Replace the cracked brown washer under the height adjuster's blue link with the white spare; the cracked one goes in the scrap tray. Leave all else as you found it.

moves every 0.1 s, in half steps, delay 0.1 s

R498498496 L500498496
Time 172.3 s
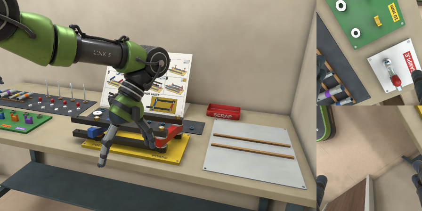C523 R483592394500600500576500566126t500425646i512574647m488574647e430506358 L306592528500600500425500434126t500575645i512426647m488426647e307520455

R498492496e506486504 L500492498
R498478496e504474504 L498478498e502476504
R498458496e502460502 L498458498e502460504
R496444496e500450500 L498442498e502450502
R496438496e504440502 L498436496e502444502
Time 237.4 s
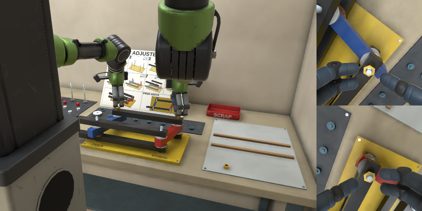C523 R520599469501600493523493403028t500477630i512522631m488522631e513524371 L463599486502600493478507597028t500523629i512478630m488478631e419523402

R500520496t500505500i500496500m500495500 L500520498t500496500i500504500m500504500
Ri500495500 L500514498t500495500i500505500m500505500
R500506498t500505500i500495500m500495500 Lt500495500m500505500
Rt500505500i500495500m500495500 Lt500495500i500505500m500505500
Rt500505500i500495500m500495500 Lt500495500i500505500m500505500
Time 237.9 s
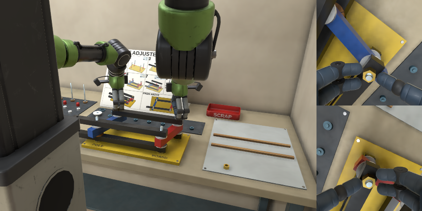C523 R521602468502600493523493403018t500482630i512517631m488517631e513524371 L463602486502600493477507597018t500518629i512483630m488483631e419523403

Rt500505500i500495500m500495500 Lt500495500i500505500m500505500
Rt500500499i500495500m500495500 Lt500501500i500505500m500505500
Rt500499499i500495500m500495500 Li500505500m500505500
Ri500495500m500500499 Li500500501m500505500
Ri500495500 Lt500495498i500501499m500502498
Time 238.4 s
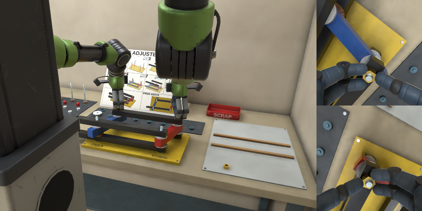C523 R521602468501600493523493403011t500483630i512510631m488511631e513524371 L463602486502600493477507597010t500517630i512489631m488490631e419523403

Ri500500499m500499500 Lt500490495i500503497m500503497
Rt500505497i500498498m500495498 Li500504497
Rt500508495i500497497m500493497 Lm500504498
Rt500508496i500496498 Lm500505497
L498498496500498500500t500493496i500505497
R500498498502490498500m500494497 L498498498500488500500t500492496
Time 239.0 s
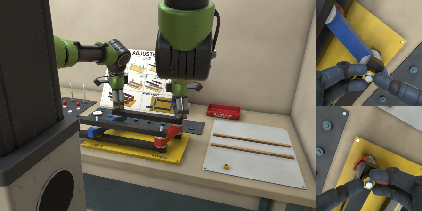C523 R521602468501600493523493403008t500484628i512508630m488511631e513524371 L463602486502600493477507597007t500514628i512489630m488490630e419523403

R500498498502474498500i500495498m500493497 L498498498500474500500i500506497m500506497
R500498498500444500500i500495497 L498500498502448500500t500491495m500507496
R500498498500418500500 L500500498502422500500i500507497
R500498500500400500500t500508496i500494497m500493496 L500500498500404502500
R500498500500392502500t500509495i500493496m500492495 L500500498500396502500
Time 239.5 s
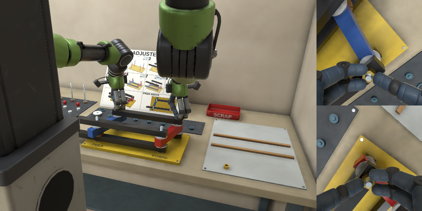C523 R521602468504600493546492412008t500484629i512508630m488510631e514524373 L463602486504600494454507588007t500514628i512489630m488490630e421522405

R498498500500390502500 L498498498500392502500
R498498498500388502500 L498498498500392502500
R498498498500388502500 L498500498500392502500
R498498498500388502500 L498500498500392502500
R498498498500390502500 L498500498500394502500
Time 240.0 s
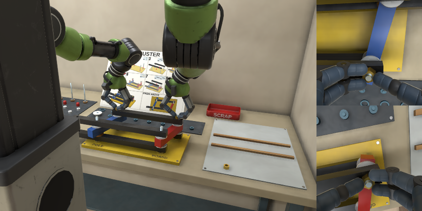C523 R521602468508600498595492470008t500485628i512508630m488510631e517521382 L463602486507600497406508533007t500514628i512489630m488490630e428518414

R498498498500390502500 L498500498500394502500
R498498498498390502500 L498500498500392502500
R498498498498388502500 L498500498500392500500
R498498498498388500500 L498500498498392500500
R498498498498390500500 L498500498498392500500
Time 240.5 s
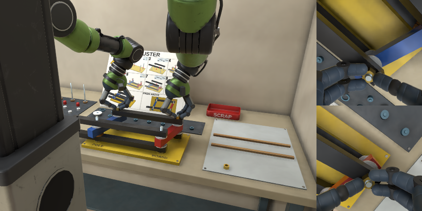C523 R521602468507600504588492546008t500485628i512508630m488510631e518515394 L463602486506600504409507459007t500514628i512489630m488490630e432512424

R498498498498390500500 L498500498498392500500
R498498496498390500500 L498500496500392500500
R498498496498390500500 L498500496500392500500
R498498496498390500500 L500500498500392498500
R500498496498388500500 L500500498498392498500
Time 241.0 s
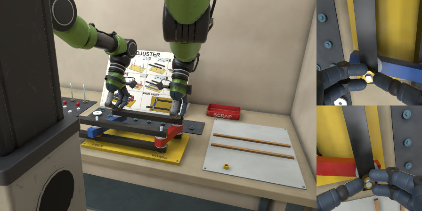C523 R521602469503600508530492595008t500485628i512508630m488510631e516511401 L463602486502600507463507407007t500514628i512489630m488490630e430510429

R500500496498388500500t500508496m500491494 L500500498498392498500
R500500496498388500500 L500500498500392498500
R500500498498390498500 L500500498500392498500
R500500496500390498500 L500500498500392498500
R500500496500390498500 L500500498500392498500
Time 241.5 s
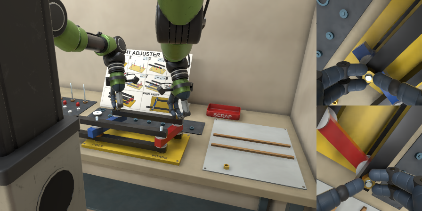C523 R521602469496600506453493588008t500485628i512508630m488510630e512512400 L463602486497600507537507407007t500514628i512489630m488490630e424514425

R500500496500388500500 L500500498500392498500
R500500498500388498500 L500500498502392498500
R502500498500388498500 L500500498502392498500
R502500498500388498500 L500500498502392498500
R502500498500388498500 L500500500502392498500
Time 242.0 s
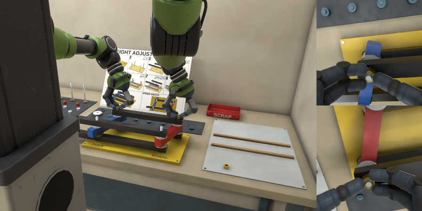C523 R520602468493600502404493529008t500485628i512508630m488510630e509518390 L463602486493600502591508459007t500514628i512489630m488490630e419519415

R500500498502390500500 L500500500502392498500
R500500498502390500500 L500500500502392498500
R500500498502390500500 L500500500502390498500
R500500498502388500500 L500500498504390500500
R500500500502392500500 L500500498504396500500
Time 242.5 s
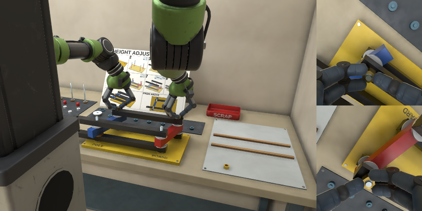C523 R520602468494600495412492453008t500485628i512508630m488510630e509522378 L463602486493600496594508533007t500514628i512489630m488490630e415523406

R500500500504412500500 L500500500504416498500
R500498500504438500500t500506498i500495498m500492496 L500500500504440498500t500494497i500505497m500505497
R500498500t500502499i500498499m500497498 Lt500498499i500502499m500502499
R500496500502490502500t500499500i500501500m500501500 L500498500504490500500t500501500i500499500m500499500
Rt500498500i500502500m500502500 Lt500502500i500498500m500498500
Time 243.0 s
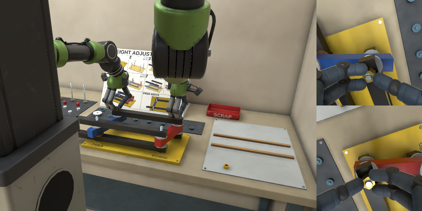C523 R521602468498600493452493413008t500484629i512508630m488510630e511524372 L463602485496600493563508577007t500514628i512489630m488490630e415524401

Rt500497500i500504500m500503500 Lt500503500i500496500m500496500
R498498498502502500500t500496500i500505500m500504500 Lt500504500i500495500m500495500
Rt500494500i500513500m500511500 Lt500509500i500491500m500490500
Rt500496500i500511500 Lt500508501
Ri500507500m500506500 Lt500503501i500495501
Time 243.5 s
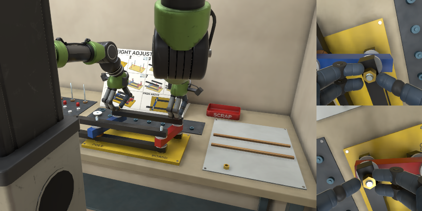C523 R521602468497600494452493413019t500479629i512515630m488516631e511524372 L463602486495600495563507578019t500520628i512483630m488484630e415524401

hold
R500498500500508500500 L500498500500508500500
R500498500500520500500 L500498500500520500500
R500498500500546500500 L500498500500546500500
R500498498500578500500 L500498498500578500500
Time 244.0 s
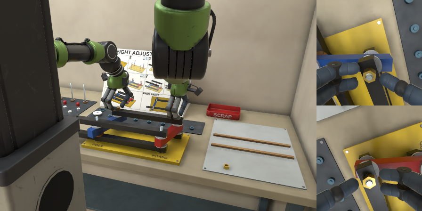C523 R521602468497600494448493415028t500477629i512522630m488522631e511524372 L463602486495600495566507575027t500523629i512478631m488478630e415524401

R502498498500604500500 L500496500500604500500
R502496500500618500500 L502496500500618498500
R502496500500622498500 L502498500500624498500
R502498500500624498500 L504498500498626498500
R502498498500626498500 L502498498498626498500
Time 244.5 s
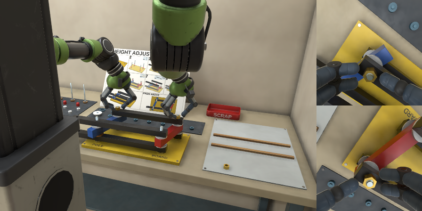C523 R521602468493600498406492466028t500477629i512522630m488522631e509522380 L463602486492600499598508517027t500523629i512478631m488478630e416523407

R500498498500626498500 L502496498498626498500
R500498496500626500500 L500496496498626498500
R500498496498624500500 L500498496498626498500
R500498496498624500500 L500498496498626500500
R500496496498624500500 L500498496498624500500
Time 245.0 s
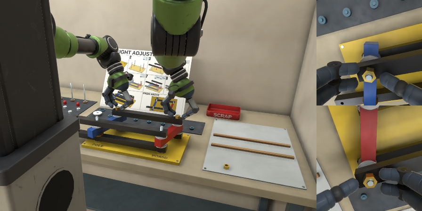C523 R521602468494600505415492552028t500477629i512522630m488522631e510517392 L463602486494600505574508434027t500523629i512478631m488478630e420518419

R500496496498626500500 L500496498498624500500
R500498496500626500500 L498496498498624500500
R500498496500626500500 L500496496500626500500
R500498496500624502500 L498498496500626500500
R500498496500624502500 L498498496500626502500
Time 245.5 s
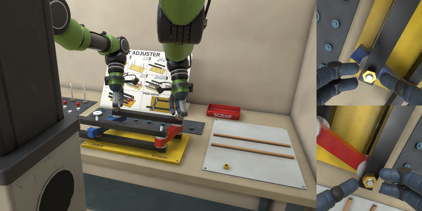C523 R520602468500600508487492599028t500477629i512522630m488522631e513512401 L463602486501600507495508400027t500523629i512478631m488478630e427511427

R500496496500624502500 L498496498500624502500
R498498498500626502500 L500498496500624502500
R498498498500626502500 L498498496500626502500
R498498498500626502500 L498498496500626502500
R498498496500624502500 L498498498500626502500
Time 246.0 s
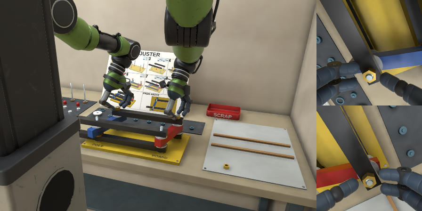C523 R521602468506600506569492572028t500477629i512522630m488522631e517514398 L463602486506600504420508441027t500523629i512478631m488478630e432511425

R498498496500624502500 L498498498500626502500
R498498496500624502500 L498498498500626502500
R498498498502626502500 L498498498500626502500
R498500498502626500500 L498500498502626500500
R500500498502626500500 L498500498502626500500
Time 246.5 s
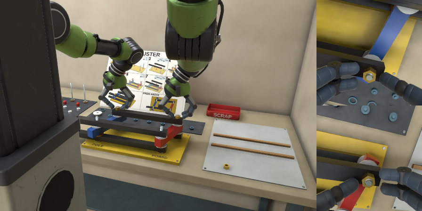C523 R521602468508600499599492492028t500477629i512522630m488522631e517519386 L463602486507600497404508526027t500523629i512478631m488478630e429517416

R500500498502624500500 L498500496502624500500
R498500498502610500500 L498500496502610500500
R498500498502584500500 L498500498502586500500
R498498498504556500500t500504501i500495500m500495500 L498500498502556500500t500495500i500505500m500505500
hold
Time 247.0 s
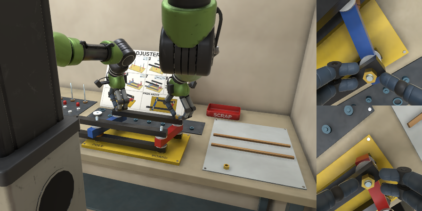C523 R521602468505600494566492426028t500477629i512522630m488522631e514523375 L463602485503600493449508585027t500523629i512478631m488478630e421522406

R498498500502512500500t500504500i500495500m500495500 Lt500495500i500505499
Rt500505500i500495500m500495500 Lt500495500i500505499m500505500
Rt500505500i500495500m500495500 Lt500495500i500505500
Rt500505500i500495500m500495500 Lt500499500i500505500m500505500
Rt500499500i500495500m500495500 Lt500501500i500505500m500505500
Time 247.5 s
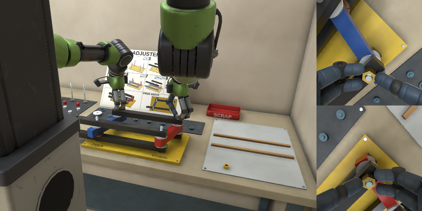C523 R521602468504600494552493415014t500484630i512514630m488515631e514524373 L463602486502600493465507593013t500515630i512486630m488485630e420523404

R500500496i500495500m500499500 Li500501500m500505500
Ri500495500m500501500 Li500499500m500505500
Rt500503498i500500499m500499499 Lt500497499i500501500m500500499
Rt500507497i500498498m500495498 Lt500493496i500505498m500502498
Rt500508497i500498498
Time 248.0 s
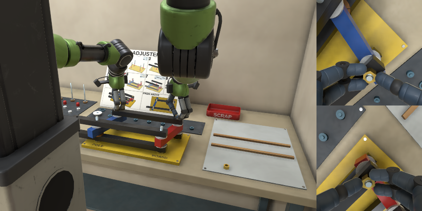C523 R521602468504600494552493415012t500482630i512509631m488513631e514524373 L463602486502600493465507593011t500517630i512488631m488490631e420523404

R500498498500494500500t500506497 L500498500500494500500t500494497m500504498
R500498498500482500500t500506497i500497498m500496498 L500498498500484500500t500494497i500505498
R500498498500460500500t500507496i500496497m500495497 L500498498500460500500t500493497m500505498
R500498498500430500500 L500498498500432500500i500505497
R500498498500408500500m500494497 L500498498500408500500i500506497
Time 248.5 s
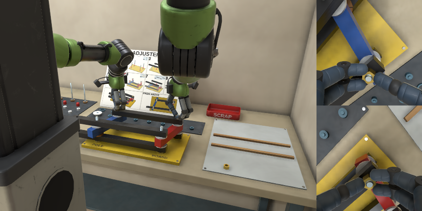C523 R521602468504600494559493420008t500485629i512510630m488511630e514524374 L463602486503600493457507590008t500514629i512489630m488489630e421522405

R500498500500394500500t500507496i500495497 L498498500502396500500t500493496m500506497
R498496500500390500500t500508496i500494498m500493497 L498498500502390502500
R498496500500388502500t500509495i500493497m500492496 L498498500500390502500t500492496i500507497
R498496498500388502500 L500498498500388502500t500491495i500508496m500507496
R498498498498388502500 L498498498500388502500
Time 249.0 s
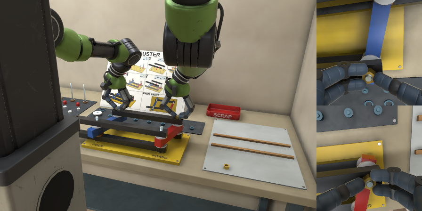C523 R521602468508600499597492478008t500486628i512510630m488511630e517520383 L463602486507600497409507540007t500514629i512489630m488489630e427518413

R498498498498388500500 L498498498500388502500
R498498498498388500500 L498498498500390500500
R498498496498388502500 L498498498498390500500
R498498496498388502500 L498498498498390500500
R498498496498388502500 L498498498498388500500
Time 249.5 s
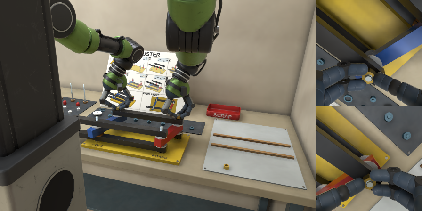C523 R521602468507600504588492548008t500486628i512510630m488511630e518515395 L463602486507600503405507471007t500514629i512489630m488489630e432512423

R498498498498388500500 L498498498498388500500
R498498496498390500500 L498498498498388500500
R498498496498390500500 L498498498498388500500
R498498496498388500500 L498498496500388500500
R498498498498388498500 L498498496500390500500
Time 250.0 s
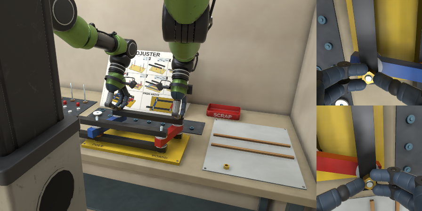C523 R521602468502600508527492596008t500486628i512510630m488511630e515511402 L463602486504600507454507412007t500514629i512490630m488489630e430509429

R500498496498388498500 L498498496498390500500
R500498496498388498500 L498498498498390500500
R500498496498388500500 L498498498498388500500
R500498496498388500500 L498498496500388500500
R500498496500388498500 L500498496500388498500
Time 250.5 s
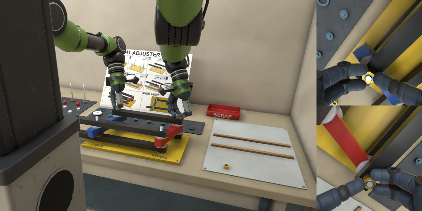C523 R521602468496600506444492582008t500486628i512510630m488511630e511513398 L463602486497600507538507408007t500514629i512489630m488489630e424514425

R500498496500388498500 L500498496500388498500
R500498496500388498500 L500498498500388498500
R500498496500388498500 L500498498500390500500
R500498498500388498500 L500498498500390500500
R500498498500388498500 L500498496500390498500
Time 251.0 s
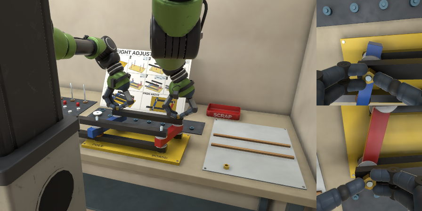C523 R520602468493600501402492517008t500486628i512510630m488511630e509519388 L463602486493600502592508462007t500514629i512490630m488489630e418520415

R500498498500390498500 L500498496502388498500
R500498498502390498500 L500498496502388498500
R500498498502388500500 L500498498502390498500
R500498498502388500500 L500498498502390498500
R502498498502402500500 L502498498502402498500
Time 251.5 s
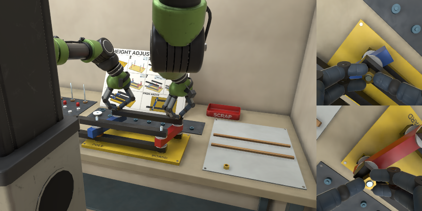C523 R520602468494600495419493442008t500486628i512509630m488511630e510523377 L463602486493600497592508539007t500514629i512490630m488489630e415523405

R502498500504424500500 L502498498502424498500
R502498500504454500500t500504498i500496498m500496498 L502498498502452498500t500496498i500504498m500504498
R500496500502480500500t500500499i500499500m500499500 L502496498502480500500t500499500i500501500m500501500
R498496500502496502500t500498500i500502500m500501500 L500496498500496500500t500502500i500499500m500498500
R498496498t500497500i500503500m500503500 Lt500503500i500497500m500497500
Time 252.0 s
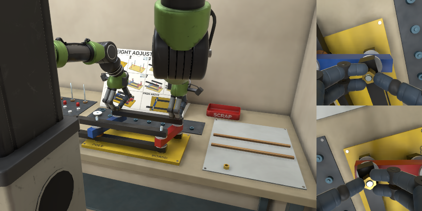C523 R521602468498600494456493410009t500485629i512509631m488511631e511524372 L463602486496600494562507578008t500514629i512489631m488489630e415524401

Rt500497500i500504500m500504500 L500498498500502500500t500504499i500496499m500496499
R498496498500502500500t500493500i500512500m500510500 Lt500508500i500489500m500490500
R498498498i500510500m500510500 Lt500506500i500490500
Rt500497501m500506500 Li500493500
L498498498i500498500m500498500
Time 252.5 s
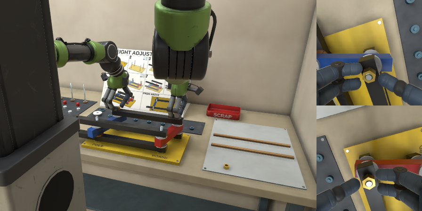C523 R521601468497600494455493411025t500478629i512519631m488520631e511524371 L463602486496600494563507578024t500522629i512480631m488480630e415524401

hold
R500498498500502500500 L498498498500502500500
R500498498500514500500 L500498498500514500500
R500496498500530500500 L500498498500530500500
R500498498500562500500 L500498498500562500500
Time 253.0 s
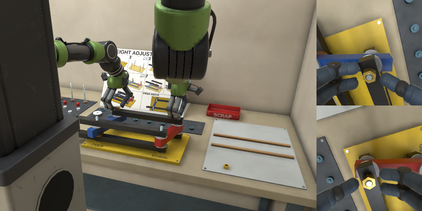C523 R521601468497600494453493412028t500478630i512522631m488522631e511524372 L463602486495600494564507576028t500523629i512478630m488478630e415524401

R502498500500590500500 L500498500500592500500
R502498500500612500500 L502496500500612498500
R502498500500622498500 L502496500500622498500
R502496500502624498500 L502498500500626498500
R502498498500626498500 L502498498500626498500
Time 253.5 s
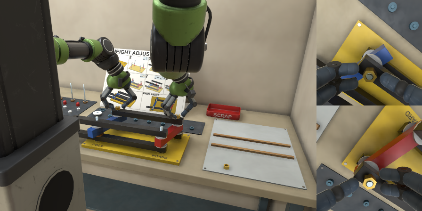C523 R521601468493600497408492462028t500478630i512522631m488522631e510523378 L463601486492600499598508517028t500523629i512478630m488478630e415523406

R500498498500626498500 L502498498498626498500
R500498498500626498500 L502498498498626498500
R500496498500624500500 L500498498498626498500
R500496498500624500500 L500498496498626500500
R500498496498624500500 L500496496498626500500
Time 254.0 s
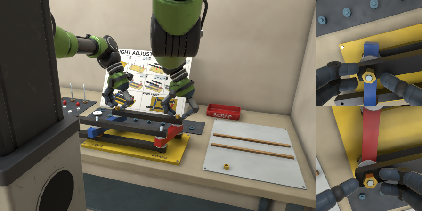C523 R521601468494600505413492548028t500478630i512522631m488522631e509518391 L463602486495600505574508434028t500523629i512478630m488478630e420518418

R500498496498626500500 L500496496498626500500
R500498496498626500500 L498496496498626500500
R500496496498626500500 L498498496498626500500
R500498496500624502500 L498498496500626502500
R500498496500624502500 L498496496500626502500
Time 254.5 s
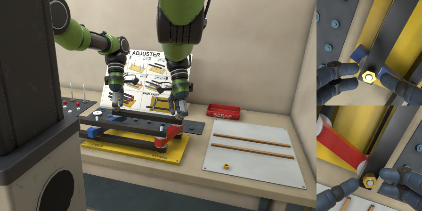C523 R521601468500600508483492598028t500478630i512522631m488522631e512512400 L463602486501600507494507400028t500523629i512478630m488478630e427512427

R500498496500624502500 L500496496500626502500
R498496496500626502500 L500496498498626502500
R498498498500626502500 L498498496498626502500
R498498498500626502500 L498498498500626502500
R498498498500624502500 L496500496500624500500
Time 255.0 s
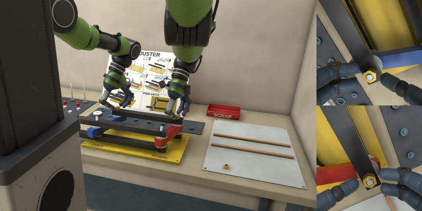C523 R521602468505600506565492575028t500478630i512522631m488522631e517513399 L463602486506600504419507442028t500523629i512478630m488478630e432511426

R498498496500624502500 L498498498500626500500
R498498498500624502500 L498498498500626502500
R498498498500626500500 L498498498502626502500
R500498498500626500500 L498498498502626502500
R500500498502626500500 L498500498502626500500
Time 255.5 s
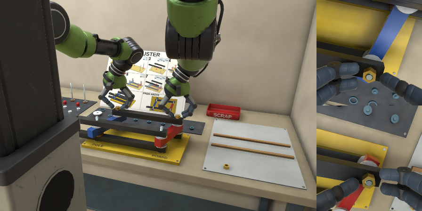C523 R521602468508600499600492497028t500478630i512522631m488522631e518518388 L463602486507600497404508527028t500523629i512478630m488478630e429516417

R500500496502624500500 L500500496502626500500
R498500496504620500500 L500500496502620500500
R498500498504598500500 L498500498502598500500
R496498498504570500500t500504500i500496500m500496500 L498498498502572500500t500496500i500504500m500504500
R498498500502540500500t500505500i500495500m500495500 L498498500502542500500i500505500m500505500
